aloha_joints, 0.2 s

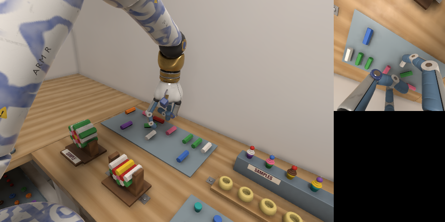R joints 2 33 2 89 -2 59 -79, 565 -3 912, -2 -1 -100, 17 98 -1, 58, tips 0 29 102, 35 21 147, -35 21 146. Torso joints 481. Base. Camera 81 -240 1252, 79 39 -48, 47 -88 7
[0.032, 0.579, 0.042, 1.547, -0.035, 1.032, -1.374, 0.41, 0.000, 0.029, 0.102, 0.035, 0.021, 0.147, -0.035, 0.021, 0.146, 0.481, 0.000, 0.000, 0.000]

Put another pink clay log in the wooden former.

[0.034, 0.738, 0.043, 1.316, -0.044, 1.091, -1.382, 0.41, 0.000, 0.029, 0.102, 0.035, 0.021, 0.147, -0.036, 0.021, 0.146, 0.481, 0.000, 0.000, 0.000]
